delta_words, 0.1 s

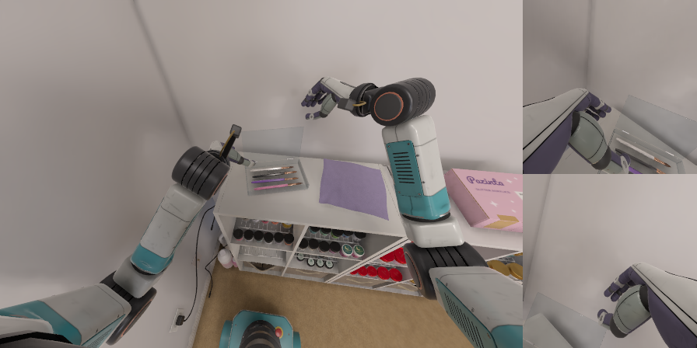R 131 261 450, -46 82 35, -14 -46 88, 24, tips 16 29 121, 21 68 123, 4 69 123, -12 70 120, -28 72 107. L -61 358 363, 57 67 48, 71 -11 -69, 77, tips 15 -2 122, 21 -94 122, 4 -94 123, -12 -94 120, -28 -94 102. Camera 517, 0 77 64, 100 0 0

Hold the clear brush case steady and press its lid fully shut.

R left 31 down 13 away 16 tipaway 2 ccw 4 tipright 7 open 5t500496501i500502500m500501501r500500500l500500500 L right 1 down 40 near 22 tipnear 4 ccw 2 tipleft 6 close 1t500500500i500500500m500500500r500500500l500500500
